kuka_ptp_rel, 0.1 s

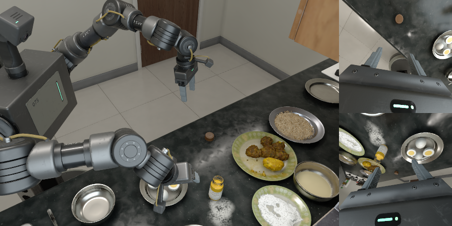R joints 125 29 -126 70 -46 42 48, 690 -230 168, 26 45 -85, -94 -10 -34, 85. L joints 132 0 -139 59 -65 55 132, 651 145 206, 12 -3 -99, -25 -97 0, 70. Torso joints 590. Camera 743 -686 846, -15 73 -67, 98 20 1

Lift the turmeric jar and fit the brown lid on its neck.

R: PTP_REL {A1 -1.35, A2 1.03, A3 -0.43, A4 1.12, A5 5.19, A6 -2.13, A7 -7.41}
L: PTP_REL {A1 -1.69, A2 0.57, A3 1.86, A4 -0.66, A5 -0.43, A6 -3.08, A7 -1.77}
